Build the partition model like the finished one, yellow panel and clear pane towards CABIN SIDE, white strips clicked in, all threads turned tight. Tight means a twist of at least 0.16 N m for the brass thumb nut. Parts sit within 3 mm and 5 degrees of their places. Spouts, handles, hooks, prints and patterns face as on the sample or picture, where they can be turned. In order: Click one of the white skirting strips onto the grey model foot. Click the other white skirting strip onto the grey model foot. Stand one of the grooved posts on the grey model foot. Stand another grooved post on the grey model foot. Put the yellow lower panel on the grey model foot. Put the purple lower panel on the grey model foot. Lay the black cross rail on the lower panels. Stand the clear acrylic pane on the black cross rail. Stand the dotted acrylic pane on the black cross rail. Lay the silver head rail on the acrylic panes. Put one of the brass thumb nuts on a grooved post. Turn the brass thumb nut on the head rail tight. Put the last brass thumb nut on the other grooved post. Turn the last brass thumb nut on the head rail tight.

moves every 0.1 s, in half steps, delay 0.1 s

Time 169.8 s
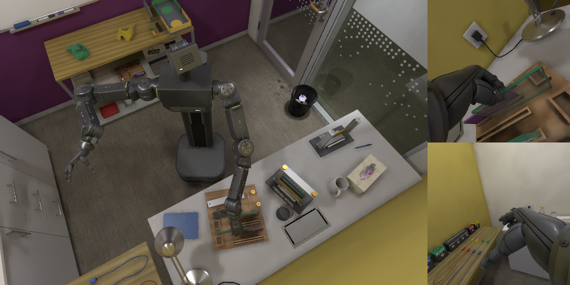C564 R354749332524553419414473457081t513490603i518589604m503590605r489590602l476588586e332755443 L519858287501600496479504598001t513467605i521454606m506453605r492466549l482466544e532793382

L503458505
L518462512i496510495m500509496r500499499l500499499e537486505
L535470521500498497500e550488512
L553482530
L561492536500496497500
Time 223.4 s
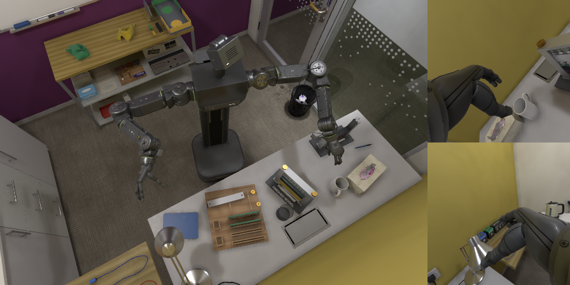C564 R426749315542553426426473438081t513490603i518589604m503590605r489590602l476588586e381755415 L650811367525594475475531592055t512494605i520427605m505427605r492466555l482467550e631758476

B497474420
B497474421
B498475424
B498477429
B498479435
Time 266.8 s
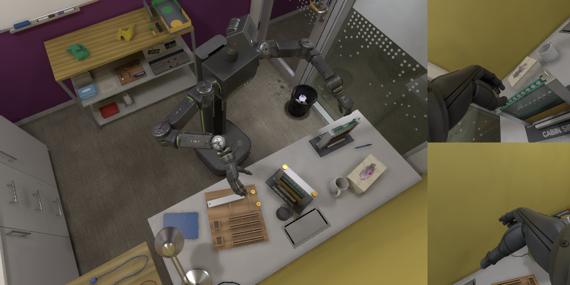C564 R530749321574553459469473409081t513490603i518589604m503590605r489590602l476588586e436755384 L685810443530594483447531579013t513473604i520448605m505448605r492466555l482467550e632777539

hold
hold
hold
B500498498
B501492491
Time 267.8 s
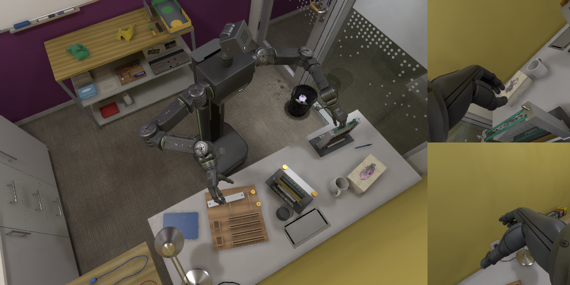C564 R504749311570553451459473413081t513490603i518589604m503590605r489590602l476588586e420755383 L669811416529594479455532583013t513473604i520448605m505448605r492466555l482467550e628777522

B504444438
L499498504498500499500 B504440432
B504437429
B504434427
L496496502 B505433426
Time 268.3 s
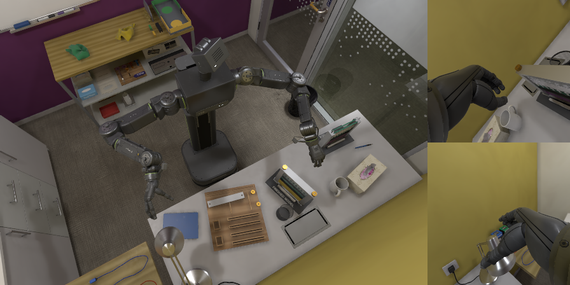C564 R436749297556553436439473425081t513490603i518589604m503590605r489590602l476588586e374755387 L623811359523593473476533592013t513473604i520448605m505448605r492466555l482467550e609777473

B505434426
B504436428
B504439432
B504444437
B504450443
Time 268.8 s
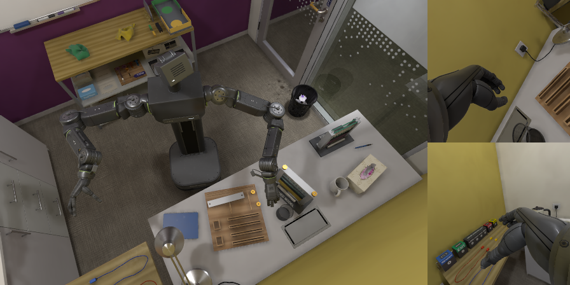C564 R360749300537553424422474444081t513490603i518589604m503590605r489590602l476588586e325755404 L557810311516593468501533595013t513473604i520448605m505448605r492466555l482467550e575777425

B504456451
B503463460
B503472469
B502481479
B501491489
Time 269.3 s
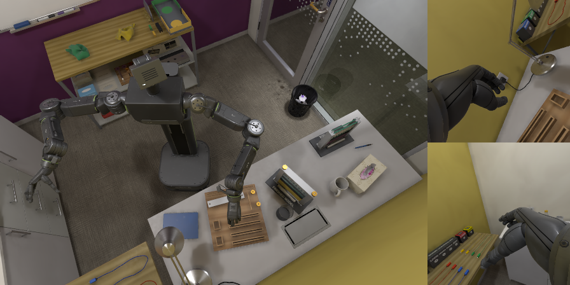C564 R317749312525553419414474457081t513490603i518589604m503590605r489590602l476588586e296755422 L513810292510593465516533593013t513473604i520448605m505448605r492466555l482467550e546777399

hold
hold
hold
hold
hold
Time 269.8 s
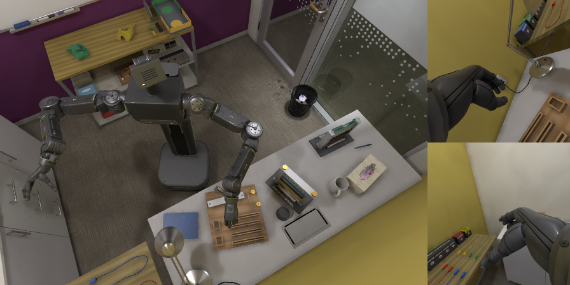C564 R316748313524553418414473457081t513490603i518589604m503590605r489590602l476588586e294755424 L512811291510593465517533593013t513473604i520448605m505448605r492466555l482467550e543777397

hold
hold
hold
hold
hold
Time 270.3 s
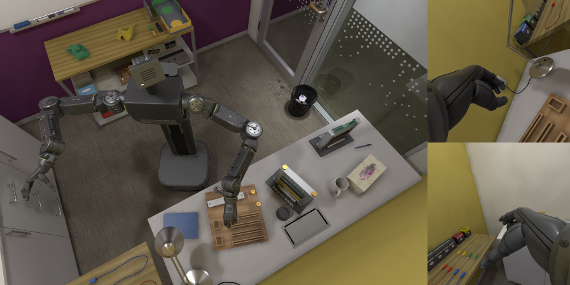C564 R316749313524553418413473458081t513490603i518589604m503590605r489590602l476588586e294755424 L511810291510593465517533593013t513473604i520448605m505448605r492466555l482467550e543777397

hold
L499498523504494501500t500504501i500496500m500496500
L500498547509488502500t500510501i500490500m500490500
L501498578516478505500t500514500i500485500m500485500
L501500604522472508500t500513500i500487500m500487500
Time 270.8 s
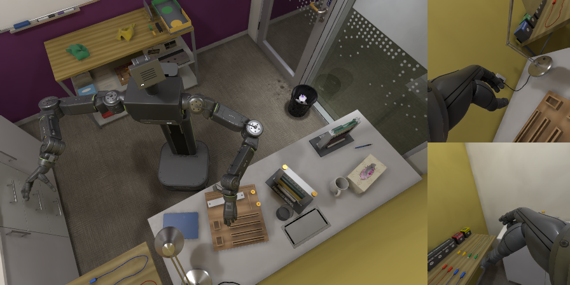C564 R316749313524553418413473457081t513490603i518589604m503590605r489590602l476588586e294755424 L511810296510594468513530594026t513479605i520442605m505442605r492466555l482467550e543776398

L502504621524468509500
L502512628526466509500
L503530623526466509500t500502500
L502548615526468509500
L501572594522474508500
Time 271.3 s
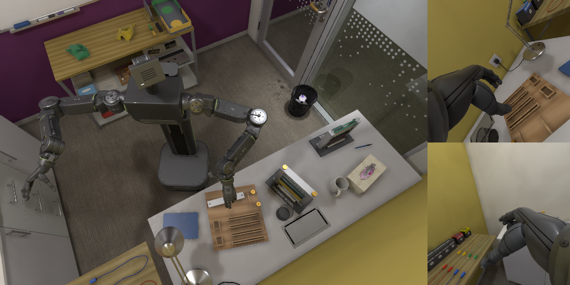C564 R316749313524553418413473458081t513490603i518589604m503590605r489590602l476588586e294755424 L511813320509599487489514598047t513490605i520431605m505431605r492466555l482467550e549768409

L501590575516480505500
L502604551510486503500
L502610533509492502500
L500612516
L499612507
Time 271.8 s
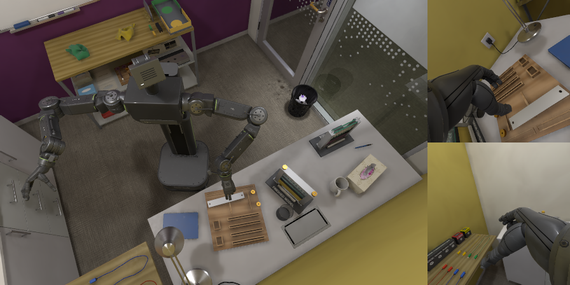C564 R316749313524553418413473458081t513490603i518589604m503590605r489590602l476588586e294755424 L511833333507600497477504597047t513490605i520431605m505431605r492466555l482467550e550767413

L499612504
L499612504
L500610503e479560485
L500608503
L500592503
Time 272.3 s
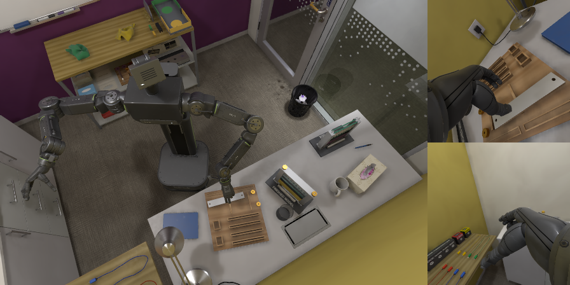C564 R316749313524553418413473457081t513490603i518589604m503590605r489590602l476588586e294755424 L511857333507600499477503597047t513490605i520431605m505431605r492466555l482467550e547780410

L500574503
L499546504
hold
hold
hold
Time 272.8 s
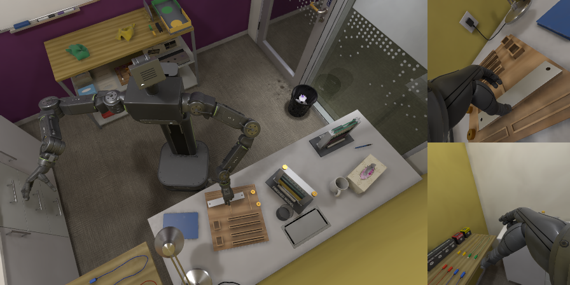C564 R316749313524553418413473458081t513490603i518589604m503590605r489590602l476588586e294755424 L511869334507600498477503597047t513490605i520431605m505431605r492466555l482467550e543788409

hold
hold
hold
L501500498
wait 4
L500518503
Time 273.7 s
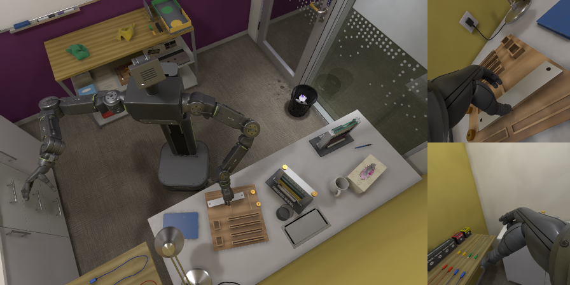C564 R316749313524553418413473458081t513490603i518589604m503590605r489590602l476588586e294755424 L511870333507600498477503597047t513490605i520431605m505431605r492466555l482467550e543788409

L497536503
L497546503499500502500
L499544502
L500530503
hold
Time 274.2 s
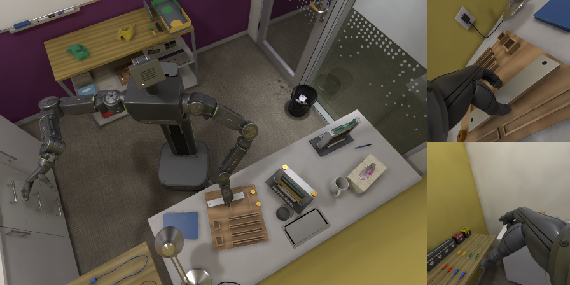C564 R316749313524553418413473458081t513490603i518589604m503590605r489590602l476588586e294755424 L511877333506600498477503597047t513490605i520431605m505431605r492466555l482467550e541792409

hold
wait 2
Lt500495500i500505500m500505500
hold
Lt500495500i500505500m500505500
Lt500496500i500505500m500506500
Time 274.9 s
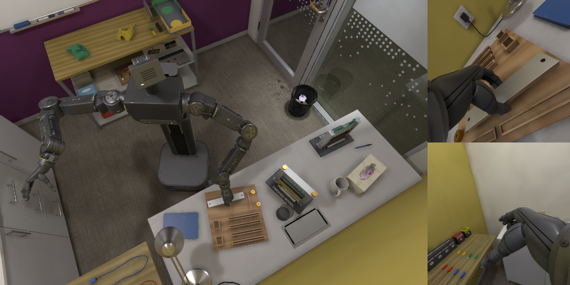C564 R316749313524553418413473458081t513490603i518589604m503590605r489590602l476588586e294755424 L511878333506600498477503597040t513487605i520435605m505435606r492466555l482467550e540794409

Lt500501500i500505500
Lt500497499i500501499m500502499
Lt501489498i500503499m500503498r500500498l500500499
Lt501481497i500505499m500505498l500500498
Lt501482497i499507499m500507498r500500497
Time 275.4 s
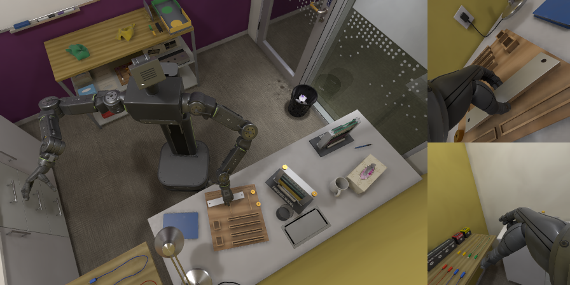C564 R316749313524553418413473458081t513490603i518589604m503590605r489590602l476588586e294755424 L511878333506600498477503597036t513486604i520438605m505438605r492466555l482467550e540794409

Li499509499m499509498l501500498
Lr500500498l501500498
Lr500500498
Lt501483496r500500498l500500498
hold
L499496502r500500498l500500498
L499482502
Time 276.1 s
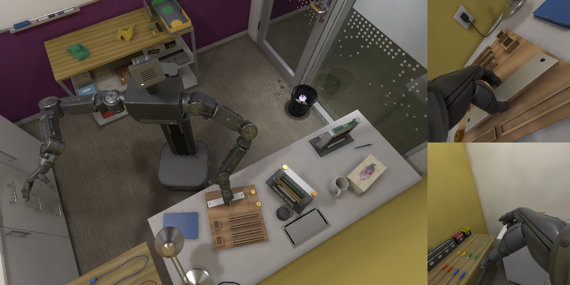C564 R316749313524553418413473458081t513490603i518589604m503590605r489590602l476588586e294755424 L511878333506600498477503597035t513485605i520438606m505438605r492466550l482467545e540794409

L500464500
L502434501r500499498l500499499
L500410503
L500384503
L500370503
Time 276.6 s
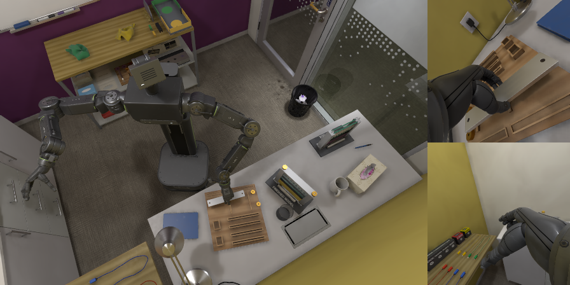C564 R316749313524553418413473458081t513490603i518589604m503590605r489590602l476588586e294755424 L511867333506600498477504597035t513485604i520438606m505438605r492466548l482466543e543788409

L500360500t500483496r499499499l500499499
L500358503
L500356503
L500356503
L506356499500502500500
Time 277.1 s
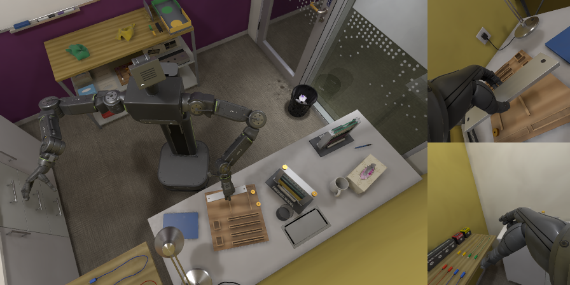C564 R316749313524553418413473458081t513490603i518589604m503590605r489590602l476588586e294755424 L511838333506600498477504597035t512485604i520438606m505438605r491465547l482465543e549772412

L514358496500504500500
L531366484502510501500
L553378473500516503500
L576402461501524506500
L589428454499530507500
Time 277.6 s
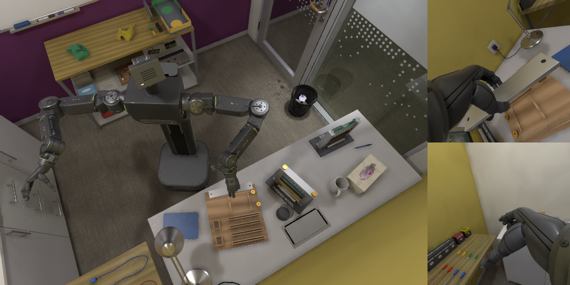C564 R316749313524553418413473458081t513490603i518589604m503590605r489590602l476588586e294755424 L516811330505600498483503599035t512485604i520438606m505438605r491465547l482465543e551758417

L585456456498528506500
L572474463496522505500
L546488478499514502500
hold
hold
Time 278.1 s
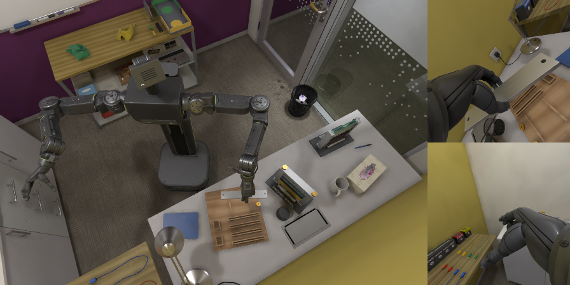C564 R316749313524553418413473457081t513490603i518589604m503590605r489590602l476588586e294755424 L531803322501600497499503600035t512485604i520438606m505438605r491465547l482465543e551754419

hold
hold
Lt502483497i499509498r500499500
hold
hold
L499500504
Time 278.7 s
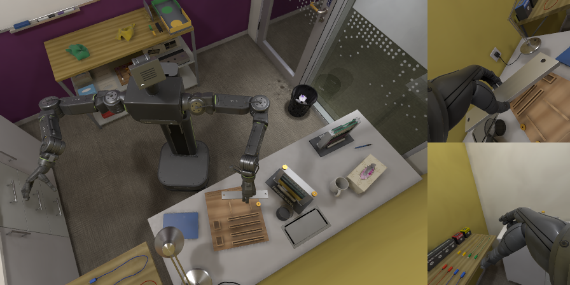C564 R316749313524553418413473458081t513490603i518589604m503590605r489590602l476588586e294755424 L532803322501600497500503600035t512485605i519438605m505438605r491464547l482465543e551754419

hold
hold
hold
hold
L499498502 B499504503
B498512508
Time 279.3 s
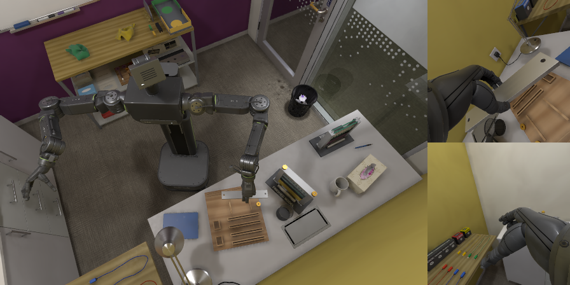C564 R316749313524553418413473458081t513490603i518589604m503590605r489590602l476588586e294755424 L532804323501600497500503600035t513485605i519438605m505438605r491464547l482465543e551754419

B497521514
B496529519
B495536525
B494543530
B492549534
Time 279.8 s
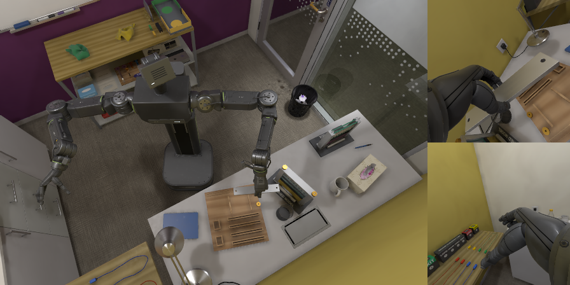C564 R331749309528553420416474453081t513490603i518589604m503590605r489590602l476588586e307755418 L547803329502600497495503600035t513485605i519438605m505438605r491464547l482465543e565754428

B491554537
B490559540
B490562543
B489565544
B489566545
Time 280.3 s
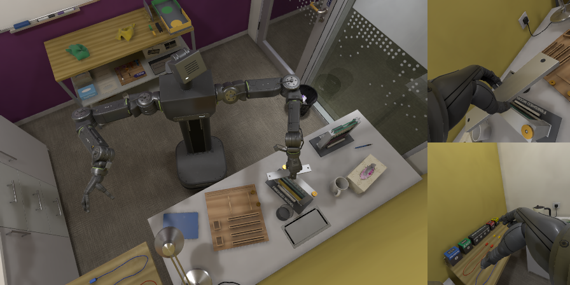C564 R386749302540553425424474441081t513490603i518589604m503590605r489590602l476588586e343755406 L595803354502600498480503598035t513485605i519438605m505438605r491464547l482465543e596754453

B489566545
B489565545
B489563544
B490560542
B491556538
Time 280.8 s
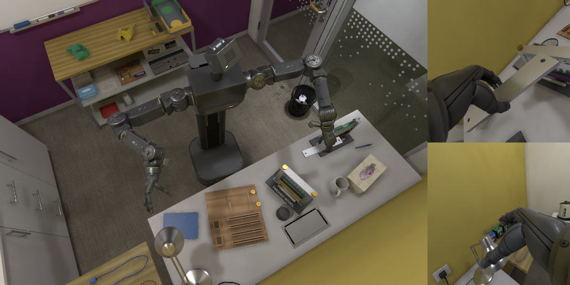C564 R447749303552553433435473429081t513490603i518589604m503590605r489590602l476588586e386755399 L645804390502600498464503593035t513485605i519438605m505438605r491464547l482465543e628754487

B492551535
B493545531
B494538526
B496531521
B497523516
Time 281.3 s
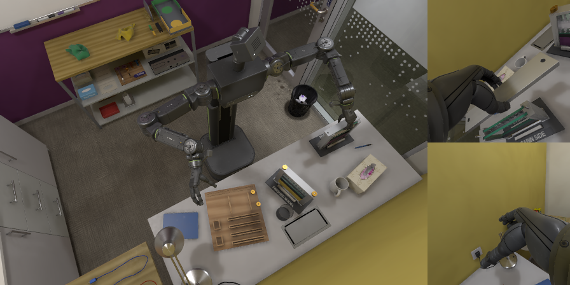C564 R492748311559553439444473422081t513490603i518589604m503590605r489590602l476588586e419755398 L677804421502600498452503588035t513485605i519438605m505438605r491464547l482465543e648754516

B498515510
hold
hold
hold
hold
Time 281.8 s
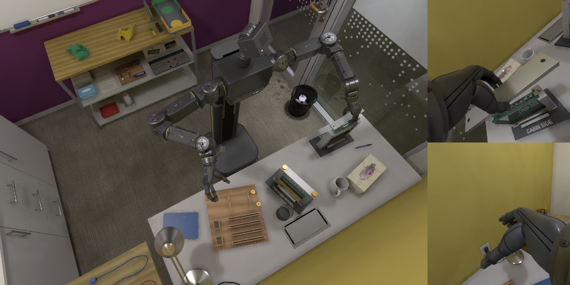C564 R503749314561553441447473420081t513490603i518589604m503590605r489590602l476588586e427755399 L684804430502600498450503586035t513485605i519438605m505438605r491464547l482465543e653754524

hold
hold
L516502505499504502500
L531506507499508502500
L548522508499514502500
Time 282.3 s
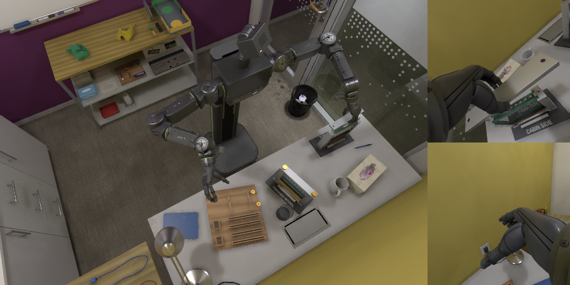C564 R502749314562553441447473420081t513490603i518589604m503590605r489590602l476588586e427755398 L685804430502600498450503587035t513485605i519438605m505438605r491464547l482465543e653754524

L555542509499514502500
L546564509499512502500
L533576507499508502500
L518570507
L507556504
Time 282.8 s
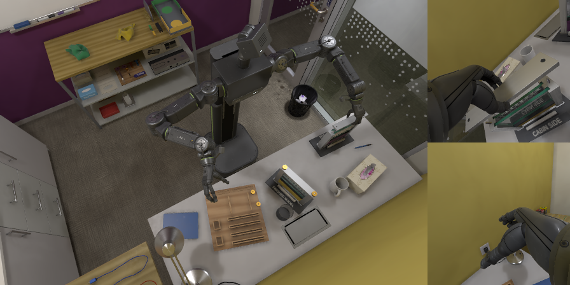C564 R502749314562553441447473420081t513490603i518589604m503590605r489590602l476588586e427755398 L694813431500600497458502591035t513485605i519438605m505438605r491464547l482465543e654759521

L500532503
hold
hold
hold
Lt500482496m501508498
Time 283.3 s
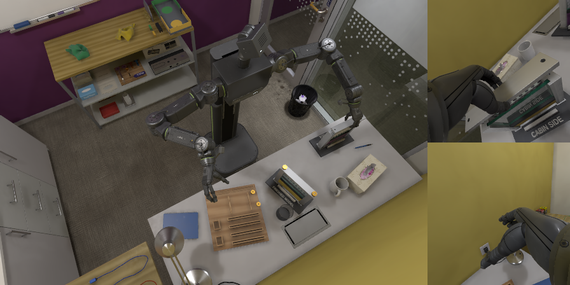C564 R502749314562553441447473420081t513490603i518589604m503590605r489590602l476588586e427755398 L695821432500600497458503591035t513485605i519438605m505438605r491464547l482465543e654761520

L499498502
Ll501501502
Lt502483496
hold
Ll501501501
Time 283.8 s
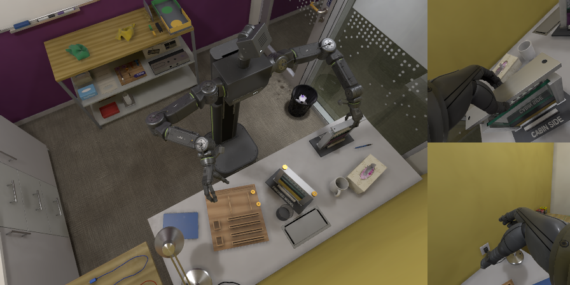C564 R502749314562553441447473420081t513490603i518589604m503590605r489590602l476588586e427755398 L695821432500600497458503591035t512485605i520438605m506438606r491464547l482466544e654762520

hold
Ll501501501
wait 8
L496504505500498500500
L495510509501496498500
L495512509
L495512506
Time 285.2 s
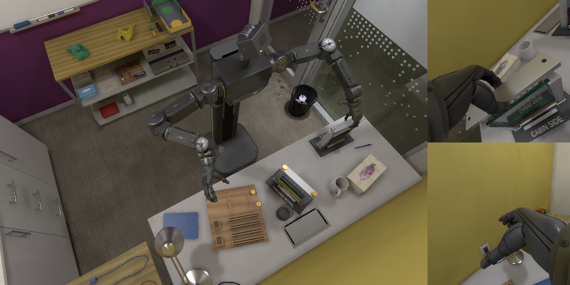C564 R502749314562553441447473420081t513490603i518589604m503590605r489590602l476588586e427755398 L695822432500600497457502590035t512485604i520438605m506438606r491464547l483467545e654761520

L497510503
L499510502
L499508502
L499508502
hold
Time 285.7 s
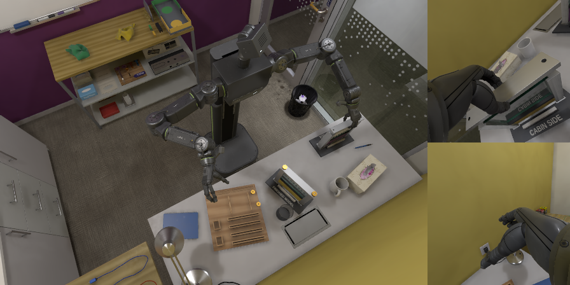C564 R502749314562553441447473420081t513490603i518589604m503590605r489590602l476588586e427755398 L695824433501600498457502590035t512485604i520438605m506438606r491464547l483467545e654762520

hold
hold
hold
L499506502500498500500
L497514503
L497522503
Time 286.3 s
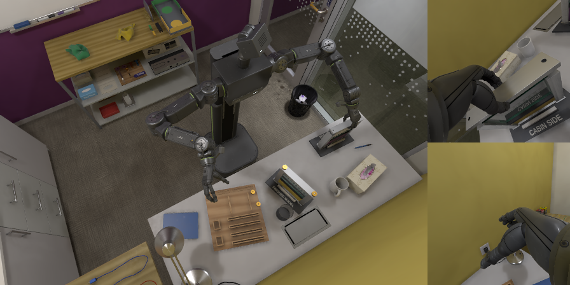C564 R502749314562553441447473420081t513490603i518589604m503590605r489590602l476588586e427755398 L695825433501600498457502590035t512485604i520438605m506438606r491464547l483467545e654762520

L499522502
hold
hold
hold
hold
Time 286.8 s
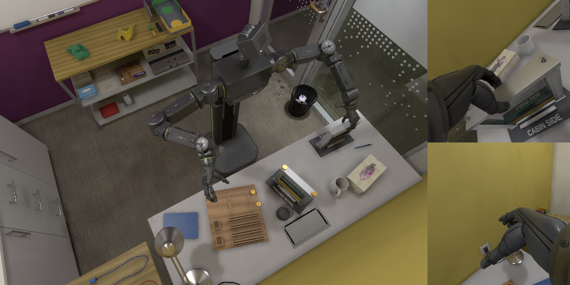C564 R502749314562553441447473420081t513490603i518589604m503590605r489590602l476588586e427755398 L695829433501600498456502590035t512485604i520438605m506438606r491464547l483467545e654764519

L496500502t501487498i499506499m500506499l500501501
Lt500496500i500502500m500502500l500501500
L499498502t500501500i500499500m500499500l500499500
Lt500501500i500499500m500499500l500499500
Lt500501500i500498500m500498500
Lt500502500i500498500m500498500
Lt500505500i500494500m500494500r500501501l501500501
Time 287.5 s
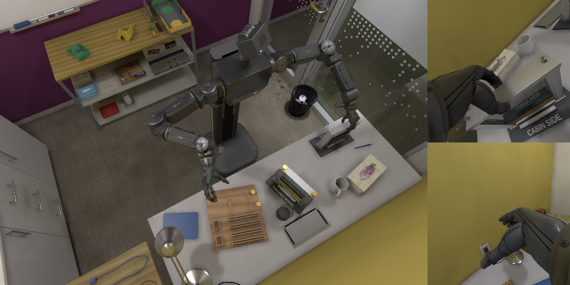C564 R502749314562553441447473420081t513490603i518589604m503590605r489590602l476588586e427755398 L695830433501600498456502590039t512487605i520436606m506436606r491464547l482467545e654764519

Lt500507500i500492500m500492500r500500503l501501502
Lm499493499r500501503
Lr500503504
Lt501501500r500502503l500500501
L499496502r500501503l500500501
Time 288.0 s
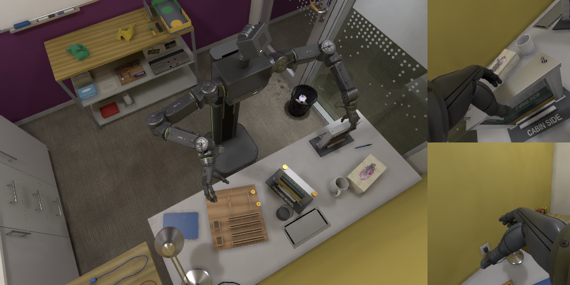C564 R502749314562553441447473420081t513490603i518589604m503590605r489590602l476588586e427755398 L695829433501600498456502590054t512494605i520428606m505427605r492466551l482468547e654764519

L499492502l500500501
L499480502r500500502l500500501
L497464503l500500501
L497436503498498499500r500500502
L498412509498494496500l500500501
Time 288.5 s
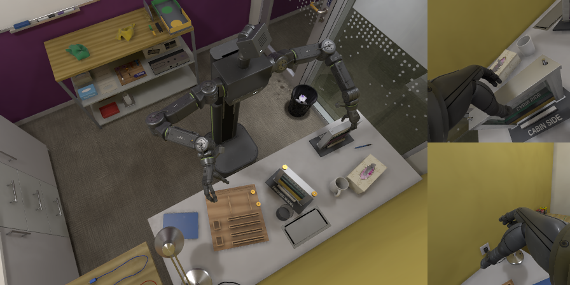C564 R502749314562553441447473420081t513490603i518589604m503590605r489590602l476588586e427755398 L695827433501600498456502590055t513494605i520428606m505427605r492467554l482468549e654763520

L497412523493486489500
L494428539490476481500
L491454549486468476500
L488472552485466475500
L490484551482466475500
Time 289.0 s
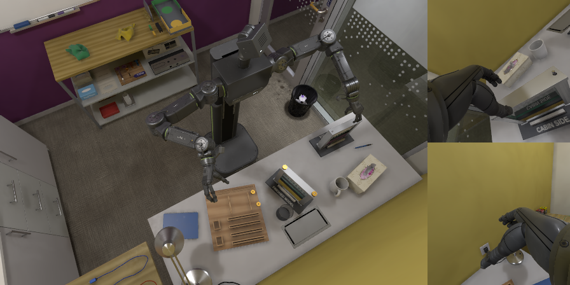C564 R502749314562553441447473420081t513490603i518589604m503590605r489590602l476588586e427755398 L695812438511599494446511583055t513494605i520428606m505427605r492467555l482468550e651749527

L491490546482468478500
L493496541485472480500
L495498532488478483500
L496498520493486489500
hold
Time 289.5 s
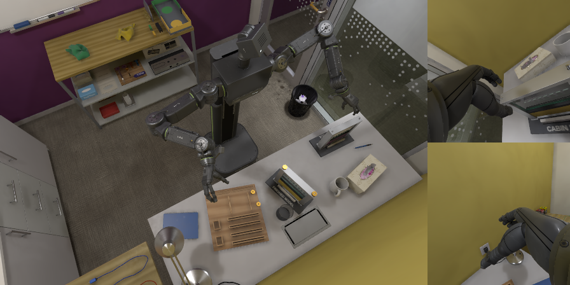C564 R502749314562553441447473420081t513490603i518589604m503590605r489590602l476588586e427755398 L694810447529595488432529568055t513494605i520428606m505427605r492467555l482468550e646743534

hold
hold
hold
Li500499500m500501500
Lt500504500i499494500m499510498
Lt500509500i496489500m499528484
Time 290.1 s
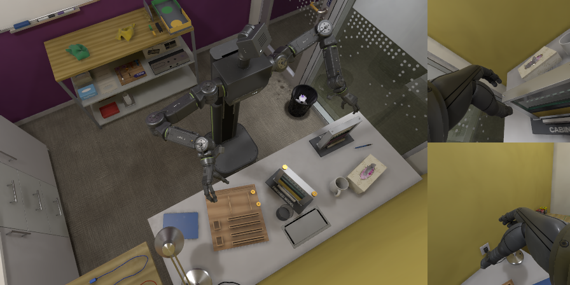C564 R502749314562553441447473420081t513490603i518589604m503590605r489590602l476588586e427755398 L694810448531594488431531565055t513495605i520427606m505428605r492467555l482468550e646743534

Lt500514499i494486499m500532469
Lt500512498i494489498m501524465
hold
Lt500503499
Lm500501495
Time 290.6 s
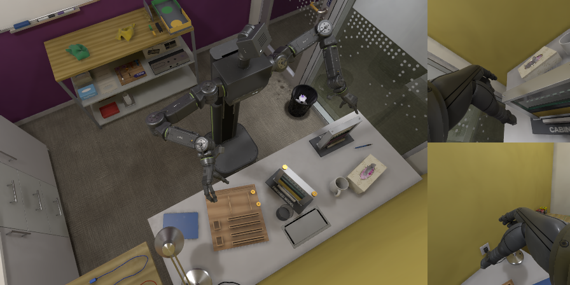C564 R502749314562553441447473420081t513490603i518589604m503590605r489590602l476588586e427755398 L694810448531594488431531565060t513510603i513411604m505464567r492467555l482468550e646743534

Lm500500496
B500498499
B501493496
B502485492
B503477487
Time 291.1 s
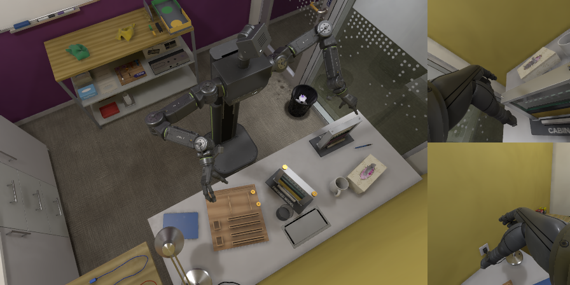C564 R500748313561553441446473420081t513490603i518589604m503590605r489590602l476588586e426755398 L692810446531594487432531566061t513511603i512411604m505464563r492467555l482468550e645743533

B504470482
B505463478
B506456475
B506450472
B506445469
